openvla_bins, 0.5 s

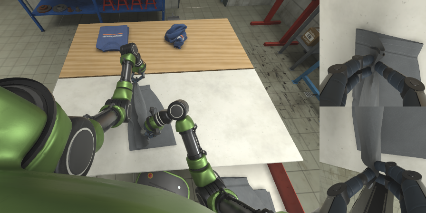R -55 137 696, -28 54 79, 92 -7 37, 0, tips 0 -4 144, 12 10 146, -12 8 146. L -162 -179 956, -29 53 79, 93 -3 36, 1, tips 0 11 145, 12 -6 147, -12 -7 146. Base. Head 20 60. Camera 1663, 0 -49 -87

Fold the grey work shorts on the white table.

126 128 128 128 128 128 0 128 128 128 128 128 128 128 128 128 126 128 128 128 128 128 0 128 128 128 128 128 128 128 128 128 133 121 130 128 128
